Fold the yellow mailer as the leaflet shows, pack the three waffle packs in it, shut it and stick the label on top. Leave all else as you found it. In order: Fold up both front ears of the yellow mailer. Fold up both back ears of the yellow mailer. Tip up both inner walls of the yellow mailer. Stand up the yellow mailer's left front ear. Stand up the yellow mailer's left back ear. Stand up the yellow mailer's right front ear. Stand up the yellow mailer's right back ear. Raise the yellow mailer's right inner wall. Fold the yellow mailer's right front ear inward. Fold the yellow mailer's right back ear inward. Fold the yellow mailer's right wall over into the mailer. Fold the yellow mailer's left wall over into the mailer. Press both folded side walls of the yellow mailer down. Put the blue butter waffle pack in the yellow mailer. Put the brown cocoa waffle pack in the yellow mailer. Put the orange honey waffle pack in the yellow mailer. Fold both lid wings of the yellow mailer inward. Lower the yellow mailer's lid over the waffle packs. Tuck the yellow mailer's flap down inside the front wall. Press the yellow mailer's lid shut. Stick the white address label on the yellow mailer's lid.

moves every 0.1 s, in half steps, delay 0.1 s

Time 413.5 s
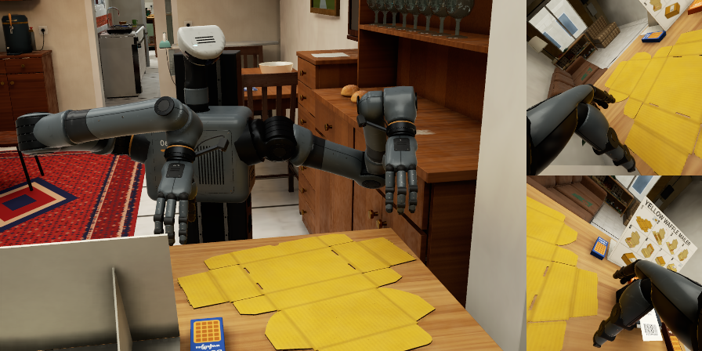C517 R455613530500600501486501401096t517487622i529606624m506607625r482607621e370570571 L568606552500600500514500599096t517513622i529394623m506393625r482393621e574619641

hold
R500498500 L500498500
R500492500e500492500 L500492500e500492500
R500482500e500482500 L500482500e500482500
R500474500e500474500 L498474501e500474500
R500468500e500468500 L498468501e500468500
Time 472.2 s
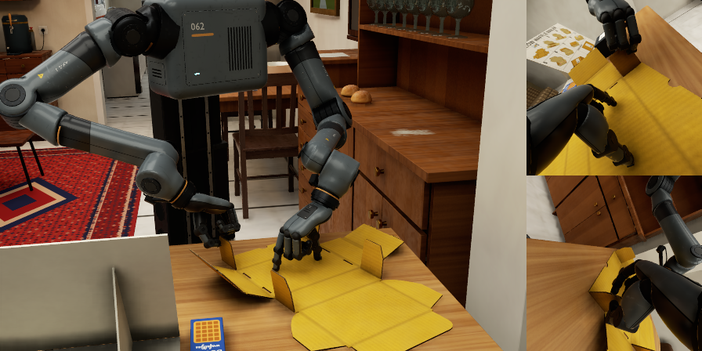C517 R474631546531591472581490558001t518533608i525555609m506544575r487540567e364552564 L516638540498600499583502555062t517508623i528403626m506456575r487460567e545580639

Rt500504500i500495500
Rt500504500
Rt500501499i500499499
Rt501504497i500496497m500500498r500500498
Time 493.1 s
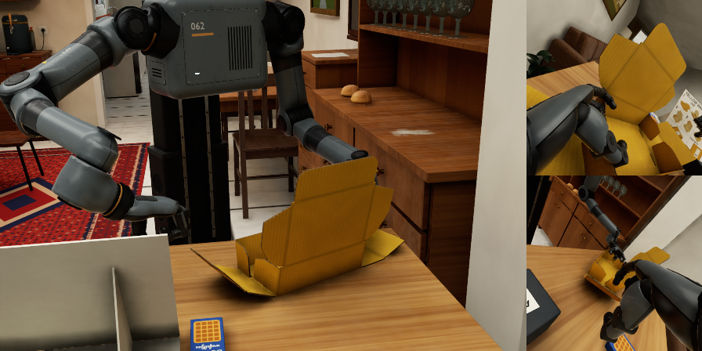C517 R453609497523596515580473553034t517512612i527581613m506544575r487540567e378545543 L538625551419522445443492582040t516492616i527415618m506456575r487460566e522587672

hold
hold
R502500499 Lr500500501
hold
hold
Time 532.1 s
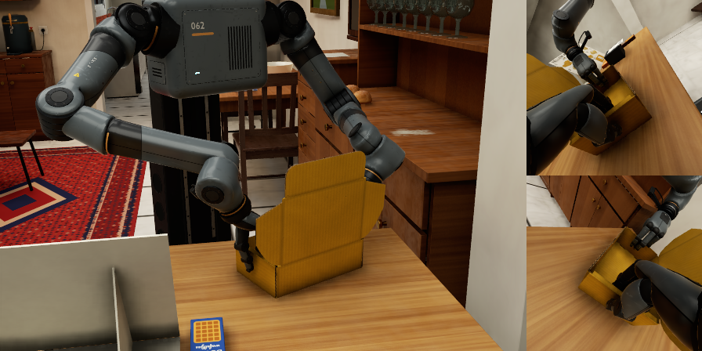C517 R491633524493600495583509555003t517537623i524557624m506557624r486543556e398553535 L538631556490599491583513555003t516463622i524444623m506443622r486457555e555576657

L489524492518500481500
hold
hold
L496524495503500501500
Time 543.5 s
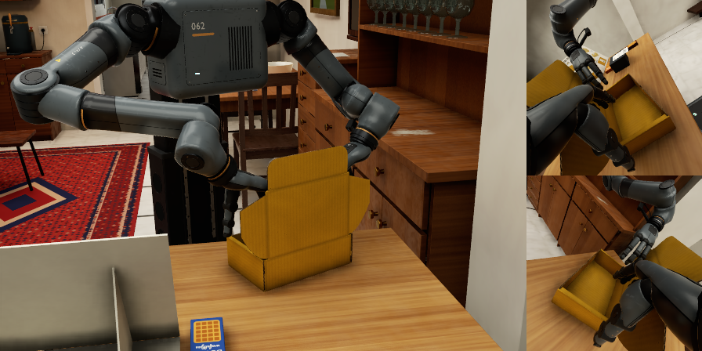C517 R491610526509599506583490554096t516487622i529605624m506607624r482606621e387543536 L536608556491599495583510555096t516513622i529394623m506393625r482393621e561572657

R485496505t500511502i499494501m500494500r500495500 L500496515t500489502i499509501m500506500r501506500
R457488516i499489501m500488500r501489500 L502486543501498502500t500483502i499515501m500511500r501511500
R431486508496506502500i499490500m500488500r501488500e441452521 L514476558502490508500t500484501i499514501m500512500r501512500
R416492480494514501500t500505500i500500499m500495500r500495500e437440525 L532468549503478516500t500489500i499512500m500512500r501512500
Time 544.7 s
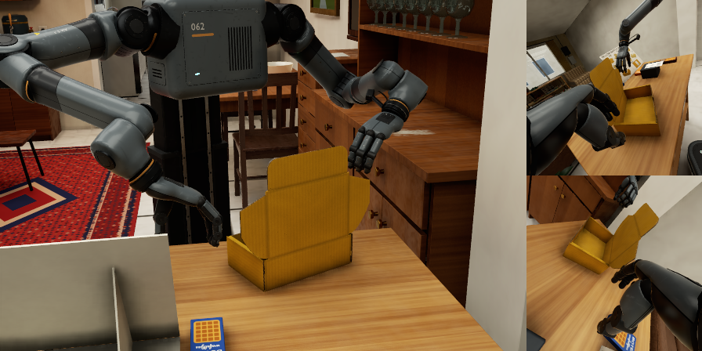C517 R462607494504599489597498523076t517501623i528593625m506593624r483594621e372529542 L556591575462592492542525587030t517477624i526431625m506430625r485429621e559568681

R539516409490518502500e551538467 L531480505506470522500t501490498i499506499m500502499
R536538421492516502500 L526482503506470522500t500498500i500501500m500501500
R526560446494512501500 L522484499507470521500t500495499i500503500m500503500
R513570476 L516486492507470521500t500503501i500497501m500501501
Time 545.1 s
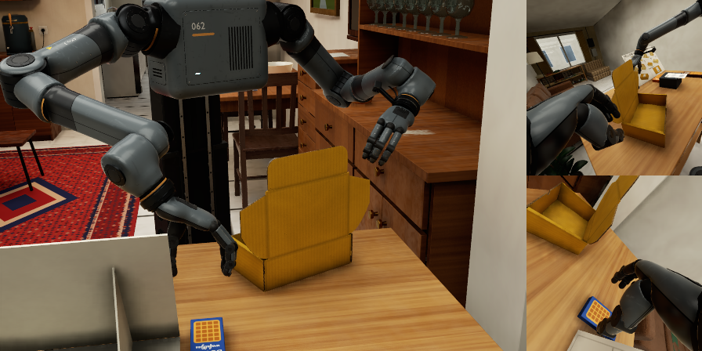C517 R469615477502599484599500511076t517500623i528593625m506593624r483594621e384538536 L562587575450586487517525595023t517472623i525434624m506432624r485431621e557568684

R505558496 L508488485505470520500i500498500
R501528502 L504492480505470520500
R501506502 L500494476507470521500
L495498471507472521500
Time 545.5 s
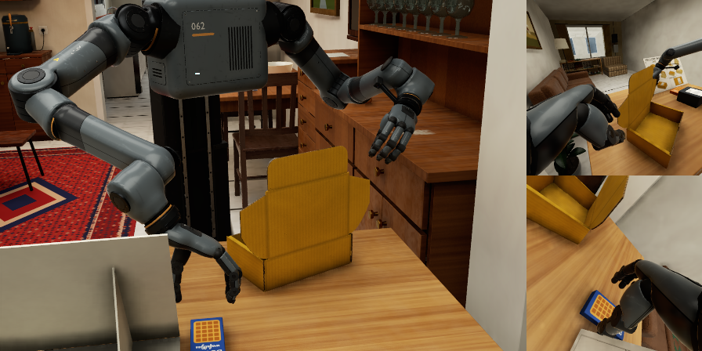C517 R469622476502599483599500511076t517500623i528593625m506593624r483594621e386543536 L563585571441578479492521598025t517474624i525432624m506432625r485432621e554570685

L492500464505472520500
L490500460505470520500
L486500460507470519500
L487502462507470519500
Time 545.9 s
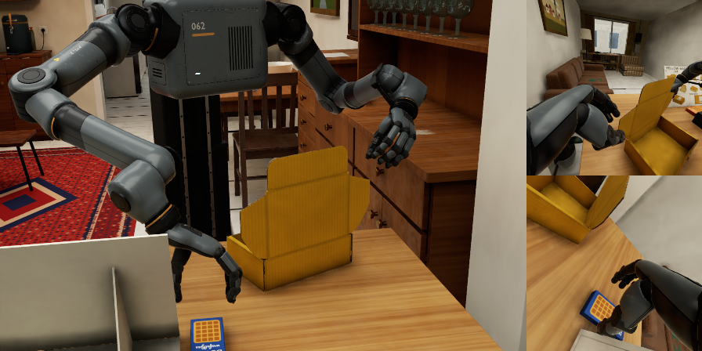C517 R470623476502599483599500511076t517500623i528593625m506593624r483594621e386543536 L560585561435569467465511593025t517474624i525432624m506432625r485432621e551573682

L487502462505468520500
L487500462505468520500
L490500469505476515500
L495500485
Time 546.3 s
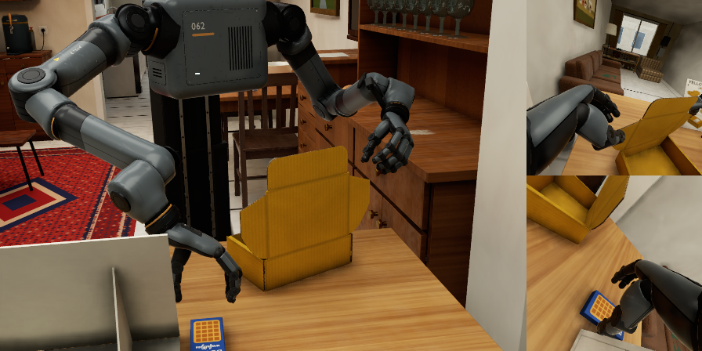C517 R469623476502599483599500511076t517500623i528593625m506593624r483594621e386543536 L558584554434562457447502585025t517474624i525432624m506432625r485432621e547578678

hold
hold
hold
hold
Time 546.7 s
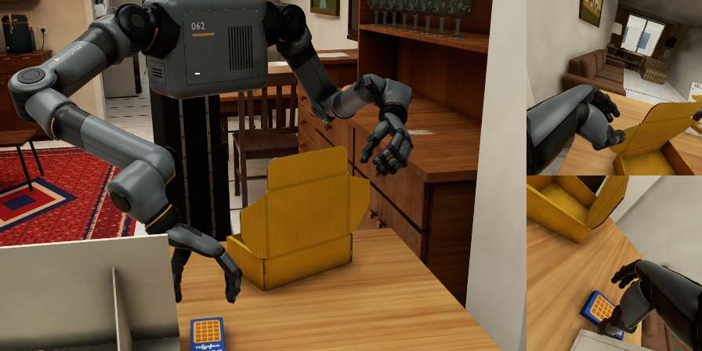C517 R470622476501599483599500511076t517500623i528593625m506593624r483594621e386543536 L558585554434562457447502585025t517474624i525432624m506432625r485432621e546578678

R502520499t500503500m500499500r500498500
R504540498t500507501i500498500m500498500r501494500
R505554497t500505500i500496500m500495500r500495500
R505554497t500509500i499491500m500490500r501491500
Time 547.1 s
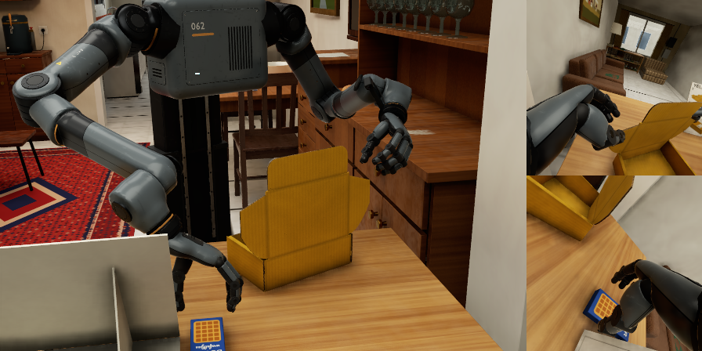C517 R470630476501599483599500511069t517505624i528591625m506591624r484589621e389547536 L558585554434562457447502585025t517474624i525432624m506432625r485432621e546578678

R502548499t500510500i499489500m500488500r501489500
R500538500t500509500i499489500m500490500r500495500
R501522502t500504500i500499500m500501500r500497500
Rt501506500m500501500
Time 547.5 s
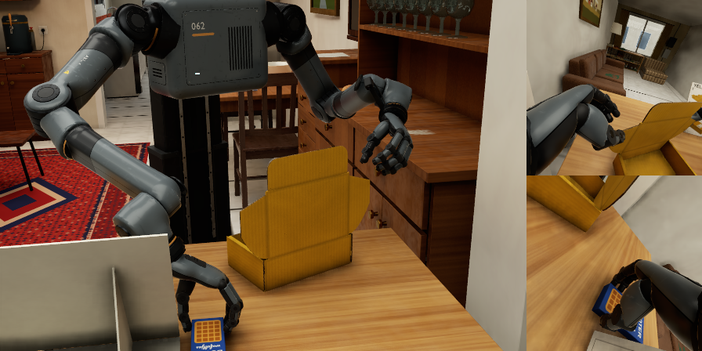C517 R471638476502599483599500511055t516511624i527582625m506583625r484581621e393551537 L558585554434562457447503585025t517474624i525432624m506432625r485432621e546578678

Rt501510499i500498499m500499499r500497500
Rt501510499i500496500m500497500r500499500
Rt501511499i500494500m500496500
Rt501513499i500494500m500495500r500498500
R498498501t501514499i499493500
R498474501t501515498i499493499
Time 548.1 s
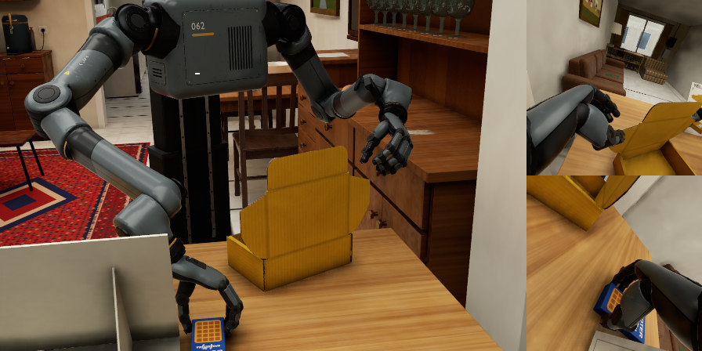C517 R470638476502599483599500511053t516512624i527582625m506582625r484581621e392551537 L558585554434562457447502585025t517474624i525432624m506432625r485432621e546578678

R499444503t501516498i499492499m500495499e475466494
R498420514500496500500i499491499m500494499r500497500e461450496
R494416534500494500500
R485438562500488500500
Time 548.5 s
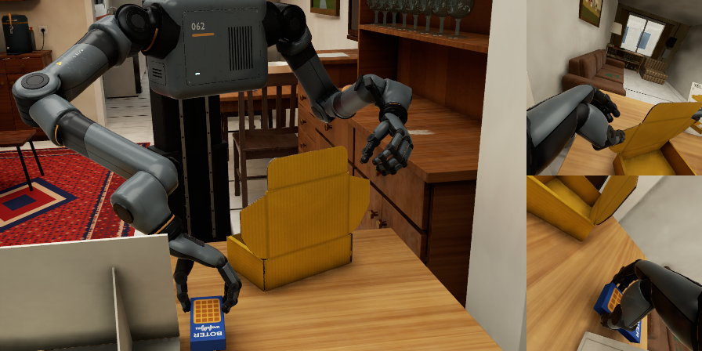C517 R470623479502599483599500513053t516513624i527582625m506582625r485579621e385542537 L558585554434562457447502585025t517474624i525432624m506432625r485432621e546578678

R480464584500484500500
R477480597500482500500
R478486599502482499500
R478486599502482499500
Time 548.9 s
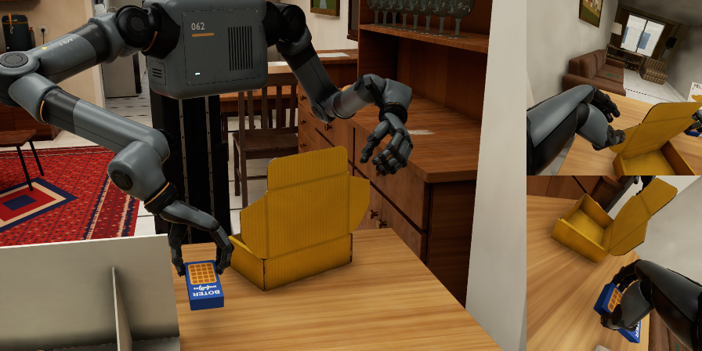C517 R465617501504598483596500527053t516513624i527582625m506582625r485579621e373533542 L558585554434562457447502585025t517474624i525432624m506432625r485432621e547578678

R480486600500482500500
R489488600500482500500e476454515
R504490599502482499500e485472511
R528494593502484499500e497500504
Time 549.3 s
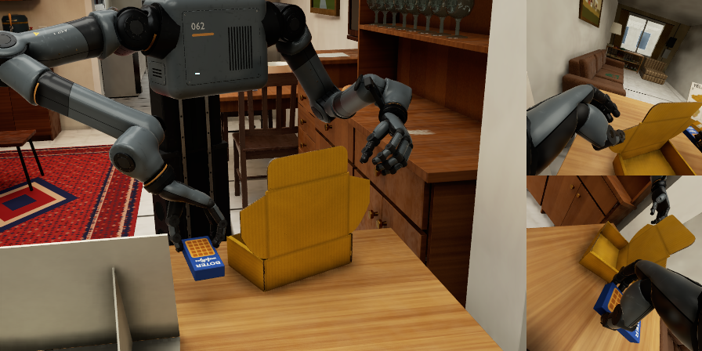C517 R463614520506598484592500538053t516513624i527582625m506582625r485579621e367524546 L558585554434562457447502585025t517474624i525432624m506432625r485432621e547578678

R549496585500486500500e508532498
R567498572500488500500
R578500563502490499500t502516498r500498500
R586502557502490499500
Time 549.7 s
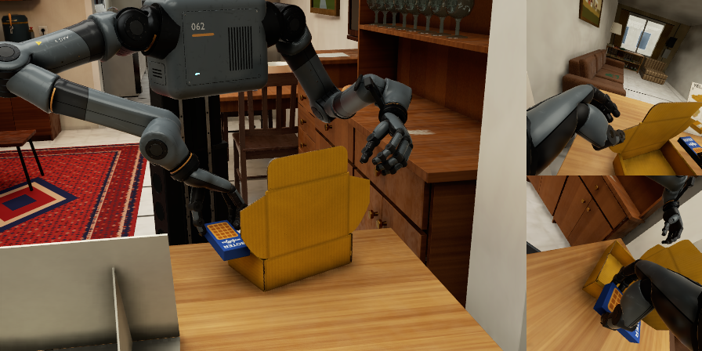C517 R479614538508599485588500547053t516513624i527582625m506582625r485578621e371535545 L558585554434562457447502585025t517474624i525432624m506432625r485432621e547578678

R587502554500492500500
R585502555499492498500
R585502555499492498500
R588502552500494500500
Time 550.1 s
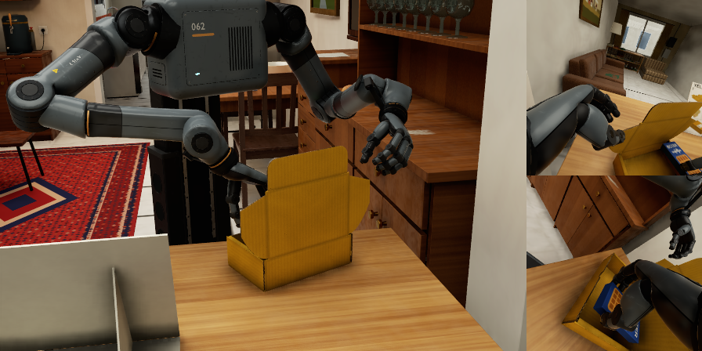C517 R495615548509599486585500552053t517513624i527582625m506582625r485577621e385553543 L558585554434562457447502585025t517474624i525432624m506432625r485432621e547578678

R587504545500496500500
R579504536499498498500
R565504527
R536502516
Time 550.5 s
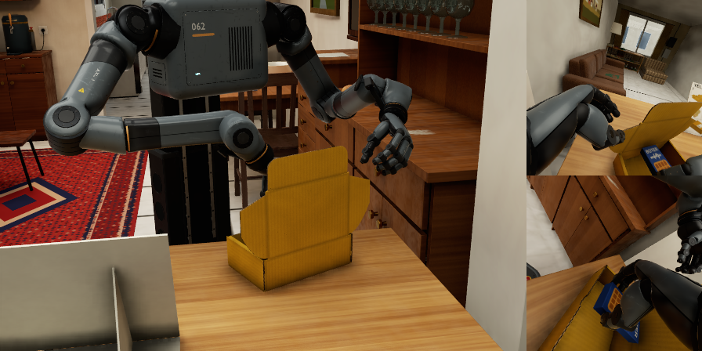C517 R514617557509599486584500553053t517513624i527582625m506582625r485577621e401563542 L558585554434562457447502585025t517474624i525432624m506432625r485432621e547578678

R511500506
hold
hold
R498500501
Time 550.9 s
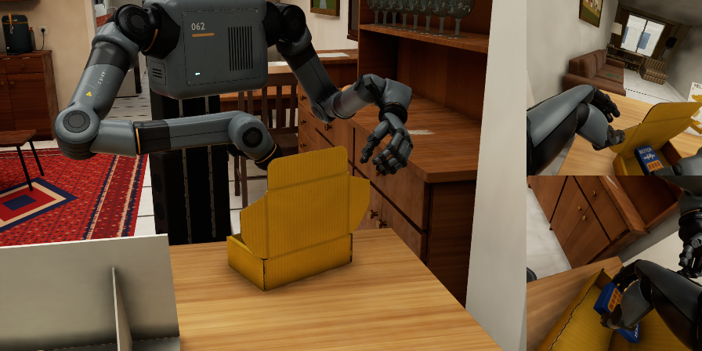C517 R514617557509599486585500553053t517513624i527582625m506582625r485577621e402564542 L558585554434562457447502585025t517474624i525432624m506432625r485432621e547578678

hold
R500516500
R500544500
R498570501
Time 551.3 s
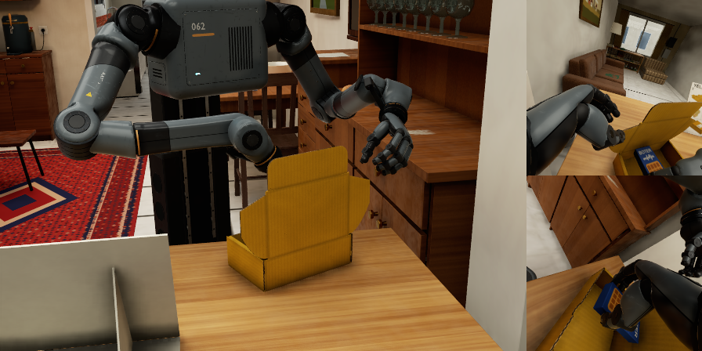C517 R514623557509599486585500553053t517513624i527582625m506582625r485577621e403565543 L558585554434562457447502585025t517474624i525432624m506432625r485432621e547578678

R498586501
R499580503
R501554502
R500528500t501508499i500495500m500496499
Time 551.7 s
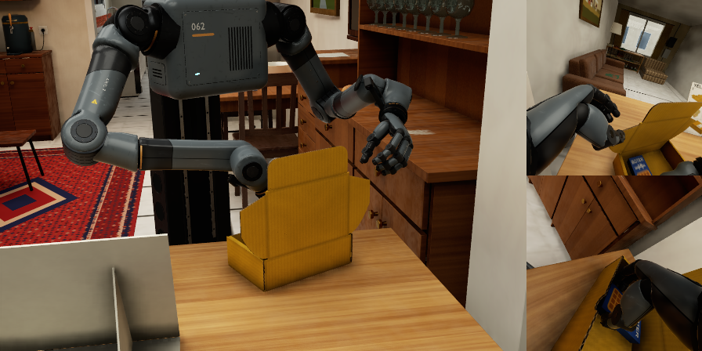C517 R514637558510598485584499554053t517513624i527582625m506582625r485577620e404570547 L558585554434562457447502585025t517474624i525432624m506432625r485432621e547578678

R497514499t499500500i500501500m500501500r500500501
Rt499500500r500502501
Rt500499500i500502500m500502500r500503501
Rt500499500i500502500m500503500r500504501
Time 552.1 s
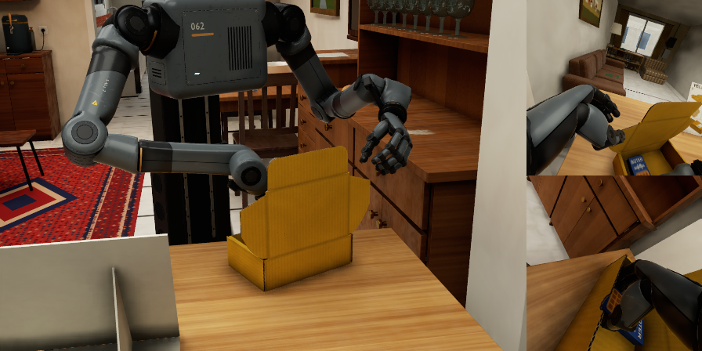C517 R514637558511598485584499554056t517511624i527584625m506583625r485577620e404570548 L558585554434562457447503585025t517474624i525432624m506432625r485432621e546578678

Rt500498500i500503500m500504500r500505501
Rt500497500i500503500r499507501
Ri500501500r499508501
Rr499506502
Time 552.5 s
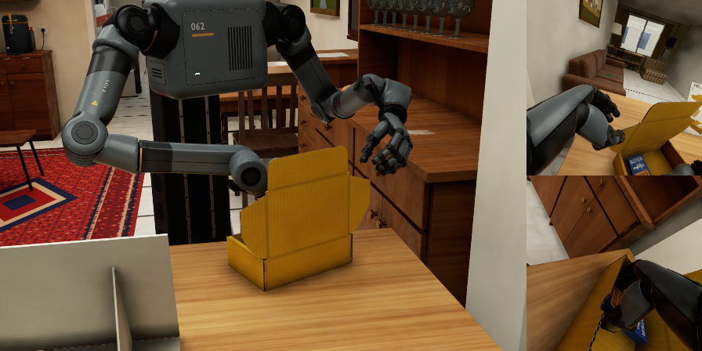C517 R514637558511598485584499554063t517508624i527587625m506588625r484583620e404570548 L558585554434562457447502585025t517474624i525432624m506432625r485432621e546578678

Rm500499500r500505502
hold
Rt500499500r500502500
Rr500500499
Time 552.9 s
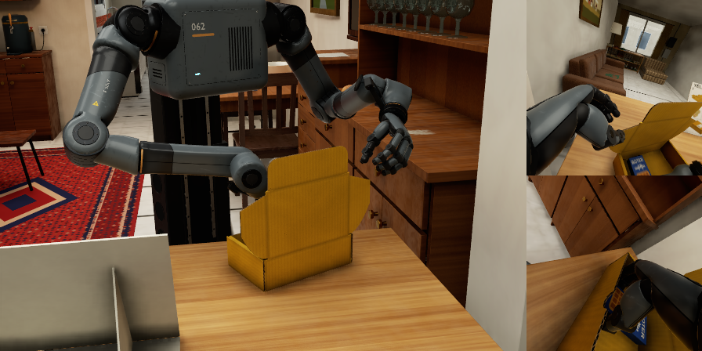C517 R514638557509599486585500553063t517507624i527586625m506587625r484587622e404570548 L558585554434562457447502585025t517474624i525432624m506432625r485432621e547578678

hold
hold
Re500512513
Re497530541
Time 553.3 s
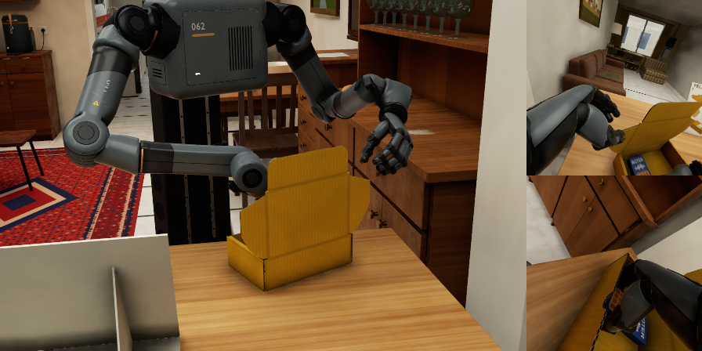C517 R514638557509599486585500553063t517507624i527586625m506587625r484587621e404571549 L558585554434562457447502585025t517474624i525432624m506432625r485432621e547578678

R500498500e497542561
Re501544568
R500500500e507544572
Re512540574
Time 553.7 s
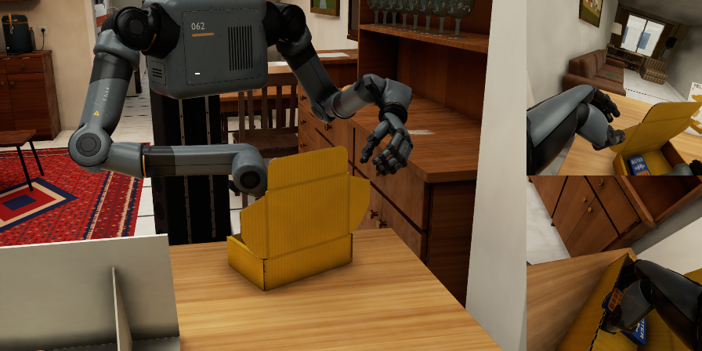C517 R514638558509599486584500554063t517507624i527586625m506587625r484587621e404580563 L558585554434562457447502585025t517474624i525432624m506432625r485432621e547578678

R499500498e510526550
Re506510522
R500500500
hold
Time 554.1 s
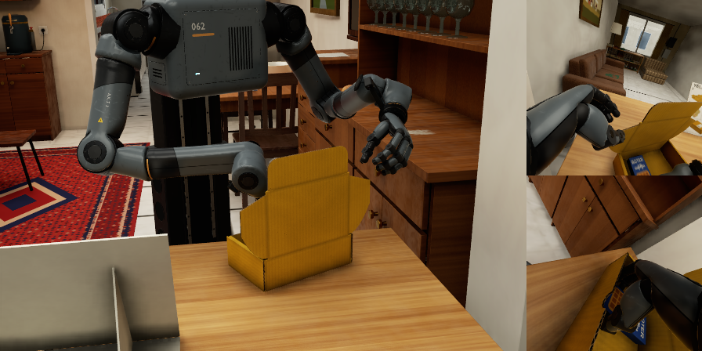C517 R514638558509599486584500554063t517507624i527586625m506587625r484587621e405583570 L558585554434562457447502585025t517474624i525432624m506432625r485432621e547578678

hold
R500468500
R500432500
R497408499
R490404493t500497500i500503500m500502500r500503500
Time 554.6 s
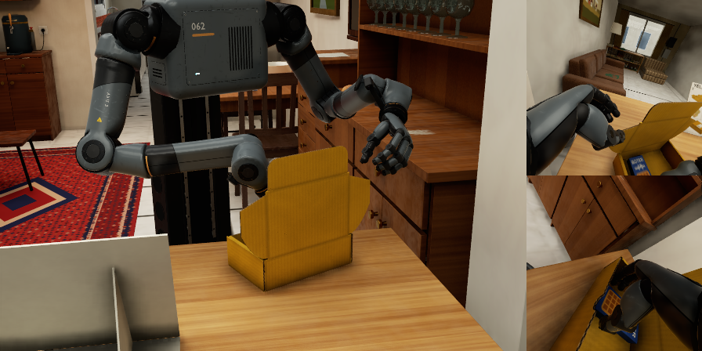C517 R514626557510598485584500554063t517507624i527586625m506587625r484587621e404582567 L558585554434562457447502585025t517474624i525432624m506432625r485432621e546578678

R463426473500504500500t500494500i501507500m500506500r499506500
R436454453500506500500e448480493
R419478441501506502500e435476502
R413490437500506500500i500501500
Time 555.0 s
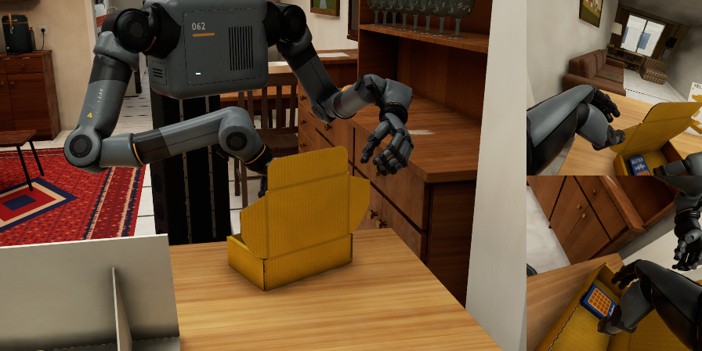C517 R502614549509598485586500551075t517501624i528593625m506593625r483592621e394578565 L558585554434562457447502585025t517474624i525432624m506432625r485432621e546578678

R412496435498508501500
R415496436498508501500
R415496436501508502500e441466510
R412496435501508502500e447468514
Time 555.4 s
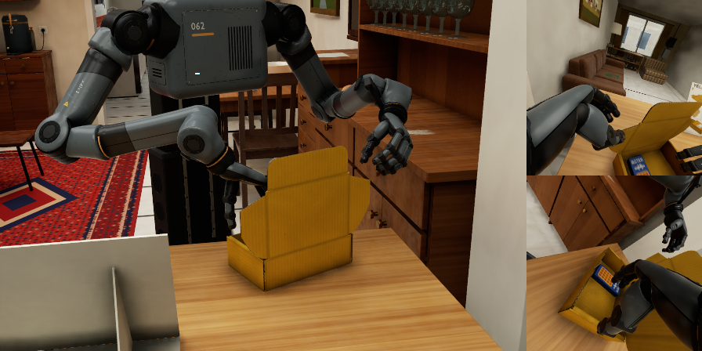C517 R485613536509598484589500546076t517501624i528593625m506593625r483593621e380570567 L558585554434562457447502585025t517474624i525432624m506432625r485432621e546578678

R410496439498506501500
R408496444498506501500
R405496452500508500500
R401498458500508500500
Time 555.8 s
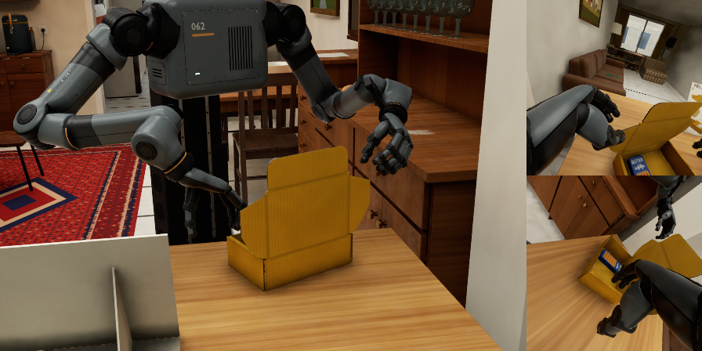C517 R463612522508598483591500541076t517501624i528593625m506593625r483593621e368562571 L558585554434562457447502585025t517474624i525432624m506432625r485432621e546578678

R397500469498508501500e460470541
R394500477499508503500e463474548
R392502486501508502500
R392502495501506502500
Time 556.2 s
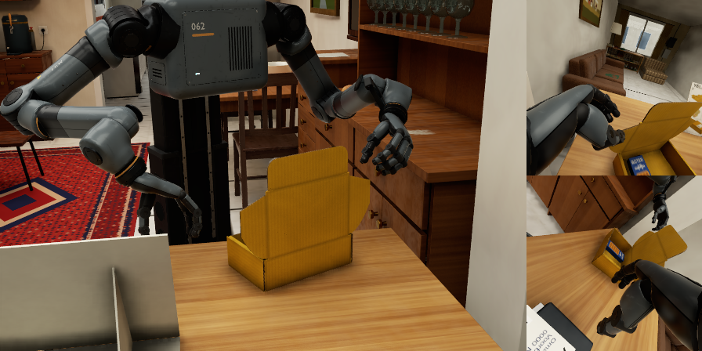C517 R443611517507598482593500536076t517501624i528593625m506593625r483593621e360556581 L558585554434562457447502585025t517474624i525432624m506432625r485432621e546578678

R393504502498506501500
R393504508498506501500
R392504511501508502500
R392504511501508502500
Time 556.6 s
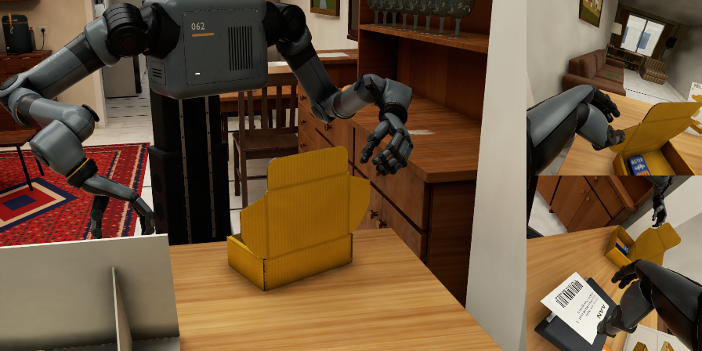C517 R420612518507598481595500532076t517501624i528593625m506593625r483593621e355551595 L558585554434562457447502585025t517474624i525432624m506432625r485432621e547578678

R392504511500506500500
R392504511500506500500
R392506511501506502500
R393508512501506502500
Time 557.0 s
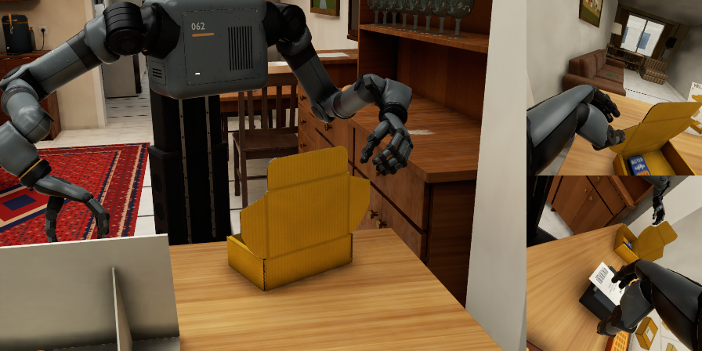C517 R396612520506598480596500527076t517501624i528593625m506593625r483593621e353548604 L558585554434562457447502585025t517474624i525432624m506432625r485432621e547578678

R397518515500506500500
R404530521
R421540526501502502500
R441542525
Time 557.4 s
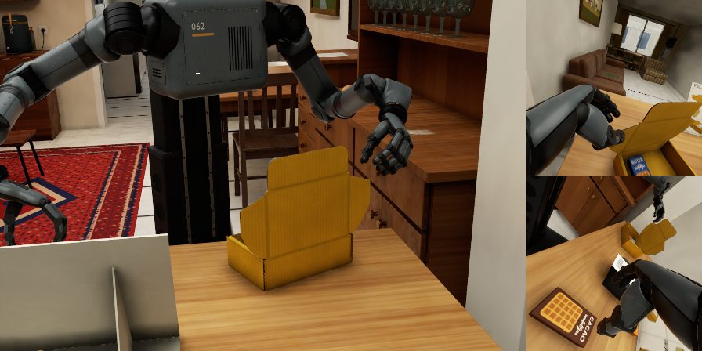C517 R373618524505598480597500524076t517501624i528593625m506593625r483593621e354547609 L558585554434562457447502585025t517474624i525432624m506432625r485432621e546578678

R470528516
R492510506
R500500500
hold
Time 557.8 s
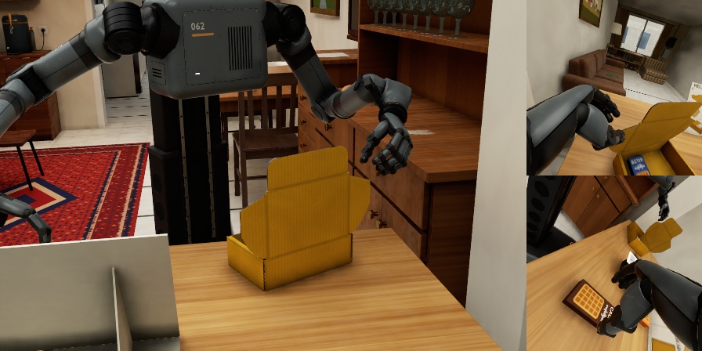C517 R369622527505598480597500523076t517501624i528593625m506593625r483593621e354548610 L558585554434562457447502585025t517474624i525432624m506432625r485432621e546578678

hold
hold
R500520500500502500500t500502500i500499500r500498500
R502540499t500507501i500496501m500498500r500495500
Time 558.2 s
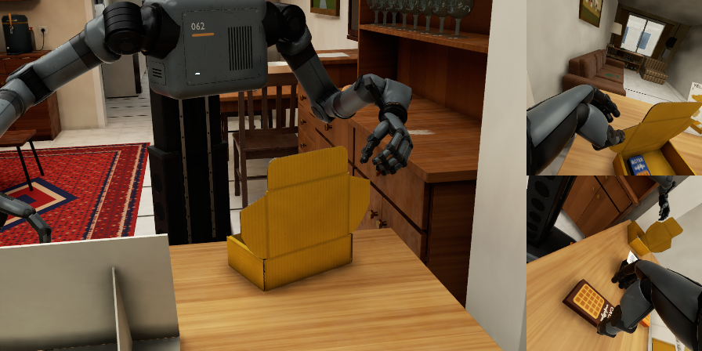C517 R369623526505598480597500523075t517501624i528593625m506593625r483592621e354549609 L558585554434562457447502585025t517474624i525432624m506432625r485432621e546578678

R501552497500502500500t500505500i500495500m500495500
R499554498500502500500t500509500i499491500m500490500r501491500
R500550500t500509500i499491500m500488500r501489500
R501538502t500505500i499495500m500493500r500496500
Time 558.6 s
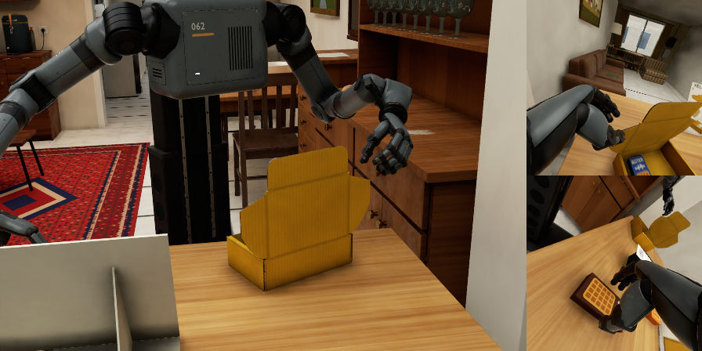C517 R369635526505598480598500522057t517510624i527584625m506583625r484582621e357554606 L558585554434562457447502585025t517474624i525432624m506432625r485432621e546578678

R500520500t500504500m500499500r500497500
R500508500t501510499i500496499m500499499e498496496
Rt501516498i500494499m500497499r500498500
Rt501514498r500497500
